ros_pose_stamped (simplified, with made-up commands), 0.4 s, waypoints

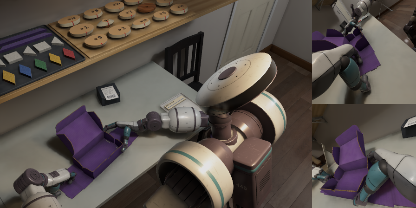R 625 33 837, -6 88 -46, 100 7 2, 119, tips 21 -23 147, 31 136 147, 7 136 152. L 590 360 801, 2 -8 -100, -11 99 -8, 29, tips 24 -24 133, 24 -93 135, 9 -54 93. Base. Camera -151 662 2087, 45 -56 -69, -73 -67 7
right_pose: {position: {x: 0.6252, y: 0.0333, z: 0.8371}, orientation: {x: -0.579, y: -0.630, z: -0.357, w: 0.374}}
right_gripper: {position: 0.1190}
right_thumb: {thumb_x: 0.0214, thumb_y: -0.0229, thumb_z: 0.1465}
right_index: {index_x: 0.0307, index_y: 0.1363, index_z: 0.1473}
right_middle: {middle_x: 0.0075, middle_y: 0.1359, middle_z: 0.1517}
left_pose: {position: {x: 0.5899, y: 0.3596, z: 0.8011}, orientation: {x: -0.057, y: 0.998, z: -0.040, w: 0.009}}
left_gripper: {position: 0.0289}
left_thumb: {thumb_x: 0.0243, thumb_y: -0.0242, thumb_z: 0.1335}
left_index: {index_x: 0.0243, index_y: -0.0928, index_z: 0.1354}
left_middle: {middle_x: 0.0089, middle_y: -0.0543, middle_z: 0.0933}
base: {forward: 0.0000, left: 0.0000, turn_left: 0.000}

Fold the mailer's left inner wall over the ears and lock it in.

right_pose: {position: {x: 0.6262, y: 0.0335, z: 0.8340}, orientation: {x: -0.582, y: -0.629, z: -0.350, w: 0.379}}
right_thumb: {thumb_x: 0.0201, thumb_y: -0.0030, thumb_z: 0.1515}
right_index: {index_x: 0.0296, index_y: 0.1150, index_z: 0.1526}
right_middle: {middle_x: 0.0058, middle_y: 0.1199, middle_z: 0.1537}
left_pose: {position: {x: 0.5912, y: 0.3453, z: 0.7956}, orientation: {x: -0.056, y: 0.997, z: -0.045, w: 0.008}}
left_gripper: {position: 0.0312}
left_thumb: {thumb_x: 0.0225, thumb_y: -0.0221, thumb_z: 0.1360}
left_index: {index_x: 0.0243, index_y: -0.0917, index_z: 0.1357}
left_middle: {middle_x: 0.0089, middle_y: -0.0541, middle_z: 0.0926}
